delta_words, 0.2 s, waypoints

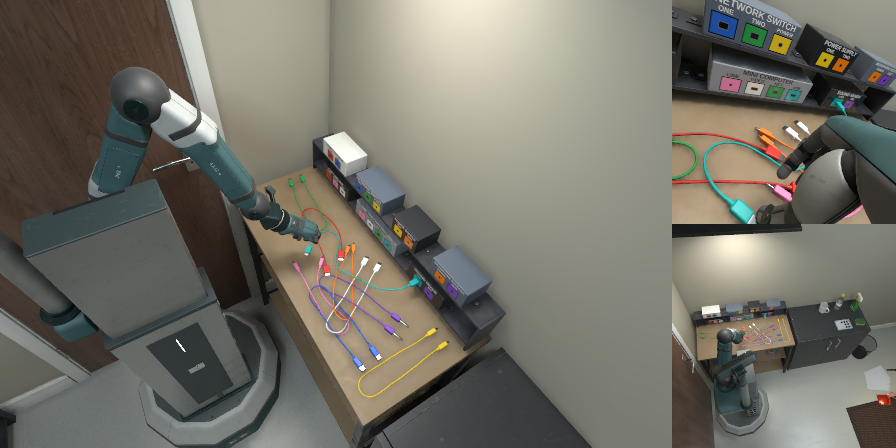R -65 889 696, 4 96 26, 98 0 -17, 19, tips 15 23 125, 15 71 125, 6 43 74. Base. Camera 977, 2 76 65, 100 -3 0

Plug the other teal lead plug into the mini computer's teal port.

R right 1 down 19 away 6 tipaway 0 close 1t500500500i500500500m500500500 B500500500
